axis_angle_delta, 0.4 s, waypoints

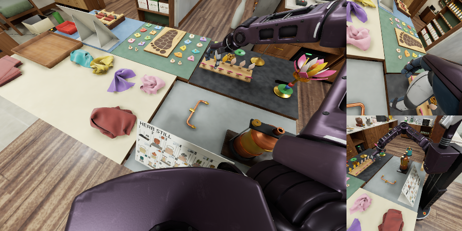R 598 -230 342, 1 -1 -100, 94 33 1, 54, tips 12 6 105, 20 73 106, 6 73 105, -8 34 55, -18 33 50. Base. Camera 116 -7 717, 47 -3 -88, -7 -100 0

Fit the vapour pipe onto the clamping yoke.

position: -3.7 2.9 -13.7; rotation: 0.00 0.02 1.00 18.3; gripper: 5.4; thumb: 0.0 0.0 0.0; index: 0.0 0.0 0.0; middle: 0.0 0.0 0.0; ring: 0.0 0.0 0.0; little: 0.0 0.0 0.0
base: 0.0 0.0 0.0
